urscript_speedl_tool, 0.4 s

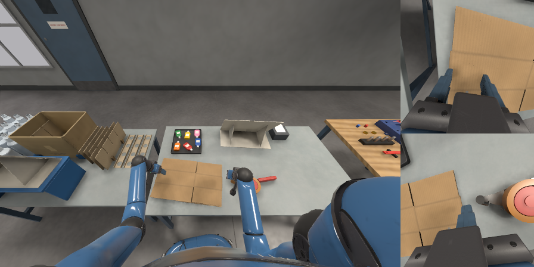R 192 789 370, -5 91 42, 98 13 -16, 0. L -274 842 423, 25 95 21, 96 -21 -17, 60. Base. Head -9 47. Camera 910, 0 73 68, 100 0 0

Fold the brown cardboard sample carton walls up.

speedl(in_tool([0.000, 0.000, 0.000, 0.00, 0.00, 0.00]), a=5) # right
rq_move(255) # right
speedl(in_tool([0.000, 0.000, 0.000, 0.00, 0.00, 0.00]), a=5) # left
rq_move(92) # left
set_base([0.060, -0.042, 0.154])
set_head([0.00, 0.00])
